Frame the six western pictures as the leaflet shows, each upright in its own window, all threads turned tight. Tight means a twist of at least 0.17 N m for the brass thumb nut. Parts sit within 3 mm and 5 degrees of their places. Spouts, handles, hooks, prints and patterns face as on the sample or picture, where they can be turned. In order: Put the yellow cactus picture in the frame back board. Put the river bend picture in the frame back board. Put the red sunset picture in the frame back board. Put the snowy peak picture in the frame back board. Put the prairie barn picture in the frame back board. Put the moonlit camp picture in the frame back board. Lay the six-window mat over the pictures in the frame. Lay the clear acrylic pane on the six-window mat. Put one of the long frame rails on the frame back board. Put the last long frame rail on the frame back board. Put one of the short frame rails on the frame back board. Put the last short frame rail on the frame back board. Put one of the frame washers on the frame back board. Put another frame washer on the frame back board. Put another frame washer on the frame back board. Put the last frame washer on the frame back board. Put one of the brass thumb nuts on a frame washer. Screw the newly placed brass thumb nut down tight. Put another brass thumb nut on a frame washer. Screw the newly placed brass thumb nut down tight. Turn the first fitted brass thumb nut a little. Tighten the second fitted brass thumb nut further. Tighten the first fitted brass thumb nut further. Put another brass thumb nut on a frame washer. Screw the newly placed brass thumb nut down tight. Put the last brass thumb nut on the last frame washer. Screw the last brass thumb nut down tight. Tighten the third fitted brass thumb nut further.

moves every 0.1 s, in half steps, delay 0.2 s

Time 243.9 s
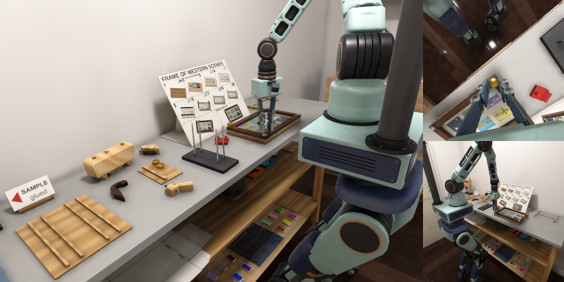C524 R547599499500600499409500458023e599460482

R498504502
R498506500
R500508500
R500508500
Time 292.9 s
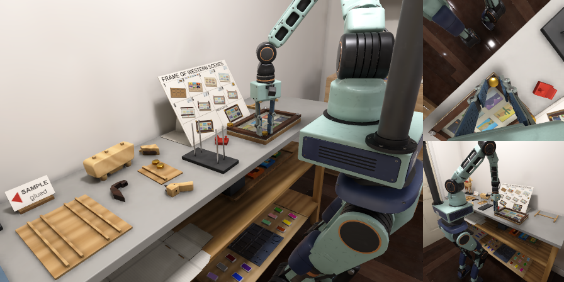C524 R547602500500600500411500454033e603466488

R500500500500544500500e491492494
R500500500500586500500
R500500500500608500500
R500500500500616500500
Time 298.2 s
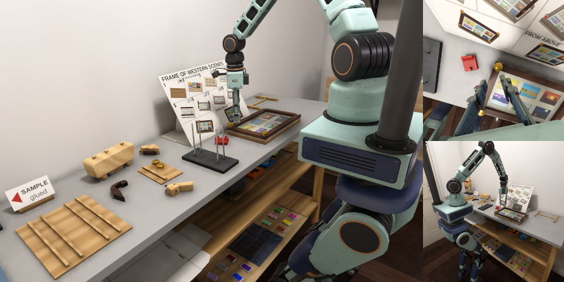C524 R521595522501600499504501600037e573465486

R485504515502462500500
R488502510502474500500
R491502504500484500500
hold
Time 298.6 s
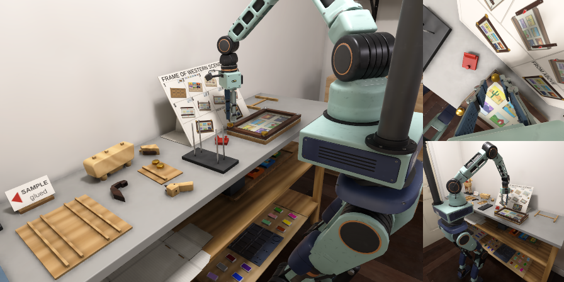C524 R517597527501600499466501594037e573470491

hold
hold
R502512500e505508507
R502524502
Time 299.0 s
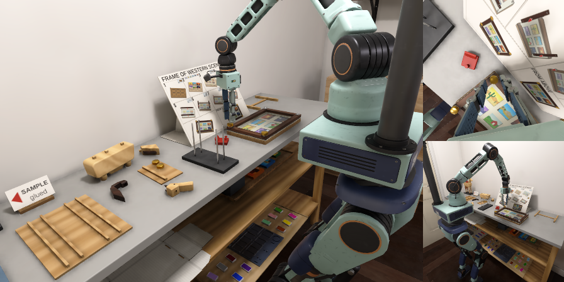C524 R515597527501600499459501591037e573472492

R502528502
R500522500500506502463
R500514500500532502500
R500504500500562500500
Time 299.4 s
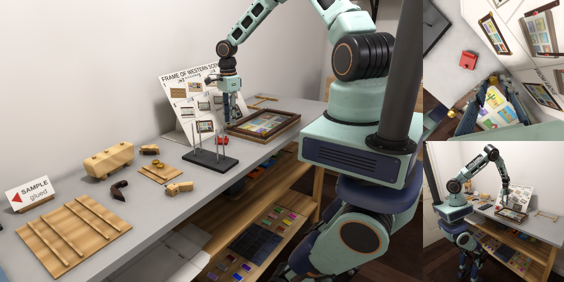C524 R516601528501600499460501591037e573474494

R500500500500590498500
R500498498500610498500
R502498498500618500500
R502498498500618500500
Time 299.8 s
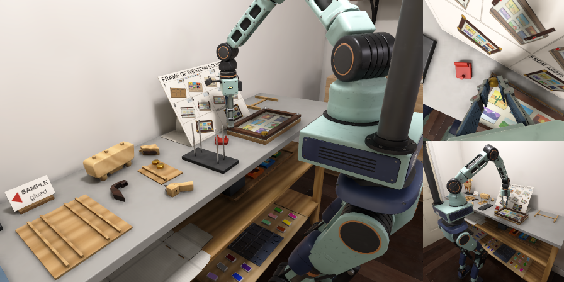C524 R516603528500600499502501600024e569473492

R502498498500618498500
R500498498500618498500e468492480
R500500500500620500500
R500500500500620500500
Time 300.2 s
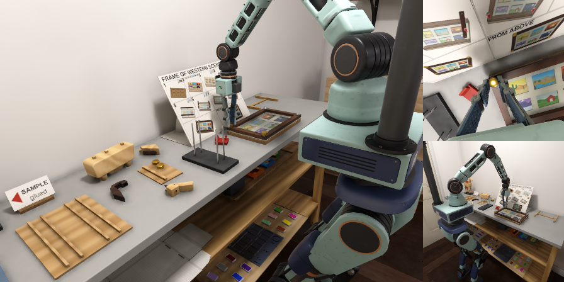C524 R516603528500600499578500562023e561470486

R500500500500620500500
R500500502500618498500
R500500500500620498500
R500500500500620498500
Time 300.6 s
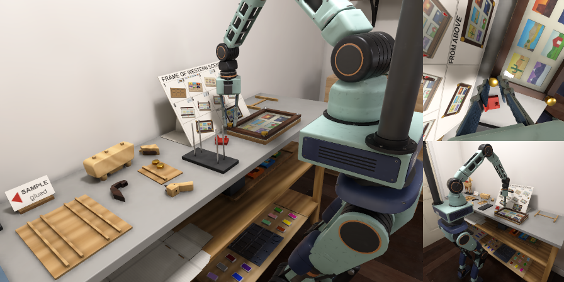C524 R516603527500600499598500478024e554469481

R500500500500620500500
R502500500500616500500
R502500500500602498500
R500500498500580498500e479504486
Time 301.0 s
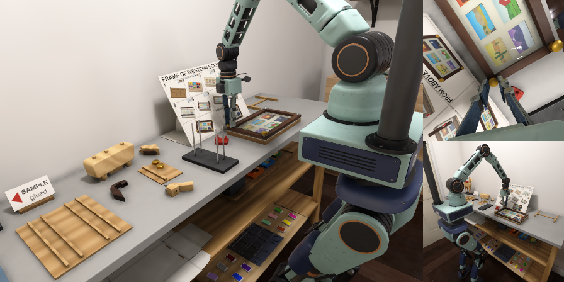C524 R516603528500600499544499410024e546469476

R500500498500546500500
R500500498500516500500
hold
hold
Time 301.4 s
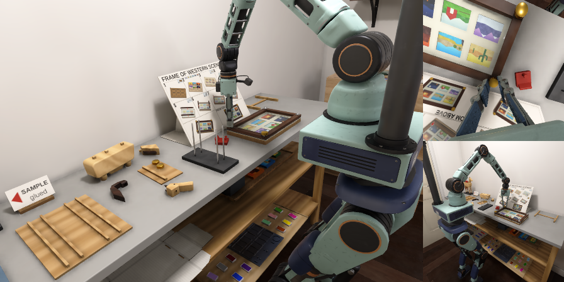C524 R516603528500600499487499401024e541469473

R500500498500514500500
R500500498500528500500
R500500498500538500500
R500500500500542500500
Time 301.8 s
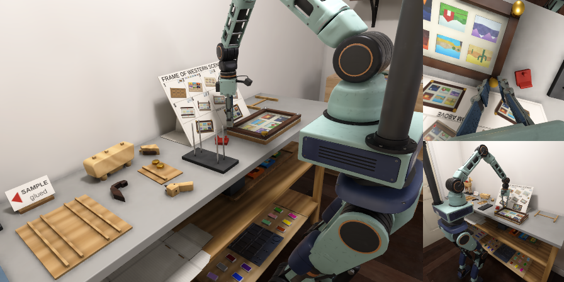C524 R516603528501600499481499402023e541470472

R500500500500488500500
hold
hold
hold
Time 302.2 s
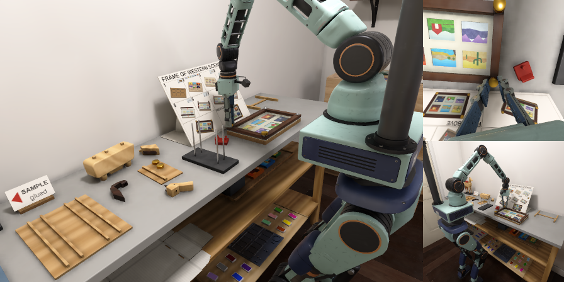C524 R516603528501600499472499404024e540470471

hold
R500500500500522500500
R500500500500546500500
R500500500500566500500
R500500500500574500500
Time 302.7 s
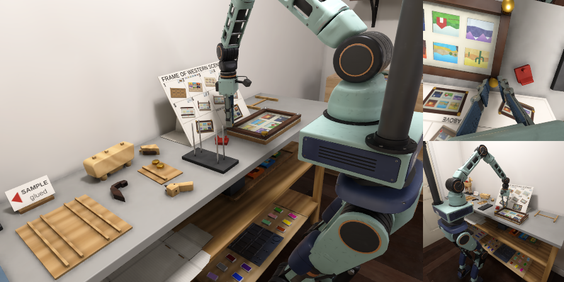C524 R516603528501600499468499405024e539470471

R500500500500568500500
R500500500500554500510
R500500500500532498509
hold
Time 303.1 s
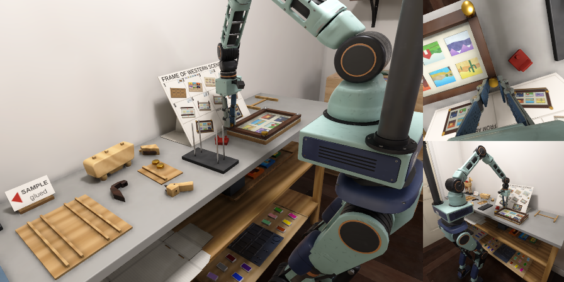C524 R516603528500600499426500432024e535471468

hold
R500498500
R500490500
R500478498500498500500
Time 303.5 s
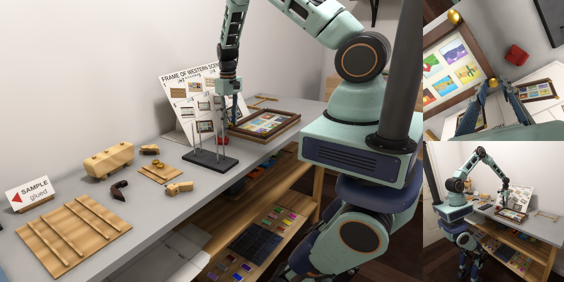C524 R516603528501600499417500444033e533472467

R492470491500490500500
R479470484500478500500
R462480473500464500500
R452488462500452500500
